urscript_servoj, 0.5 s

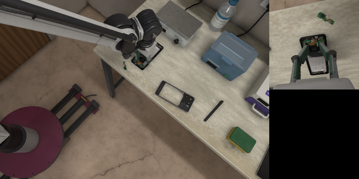R joints 26 60 136 0 90 -26, 729 -337 15, 1 0 -100, 0 100 0, 33. Torso joints 379. Base. Camera 378 -537 779, 27 16 -95, 65 -76 6
servoj([0.4485, 1.0445, 2.3667, -0.0003, 1.5653, -0.4487])
rq_move(189)
set_torso([0.379])
set_base([0.000, 0.000, 0.0000])

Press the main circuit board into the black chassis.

servoj([0.4457, 1.0067, 2.3389, -0.0119, 1.6246, -0.3547])
rq_move(178)
